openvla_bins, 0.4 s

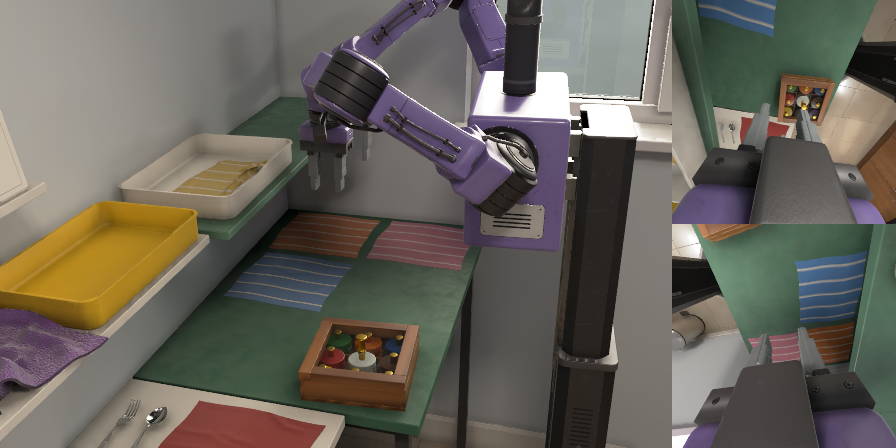R 41 -157 1723, 2 91 41, -95 -11 28, 40. L -17 -81 1560, 2 91 42, 95 11 -28, 40. Base. Camera 1709, -3 -91 -41

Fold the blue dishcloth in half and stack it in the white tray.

129 129 130 128 129 127 107 129 129 130 127 128 127 108 128 128 128
